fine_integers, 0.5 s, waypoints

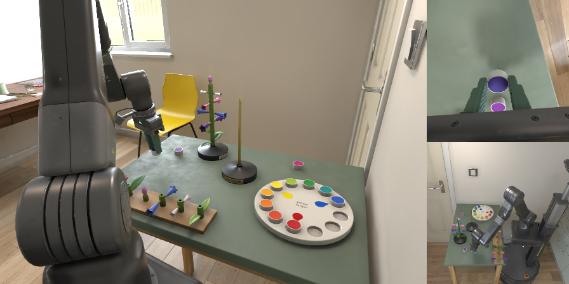R 494 286 858, 13 -4 -99, 27 96 0, 31. Base. Camera -90 -311 1258, 77 48 -43, 51 -86 -3
49394,28588,85774,4058,29777,-259,3096,0,0,0

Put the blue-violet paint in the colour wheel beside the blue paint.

46058,9699,87561,5280,29584,-349,2795,6,4,1
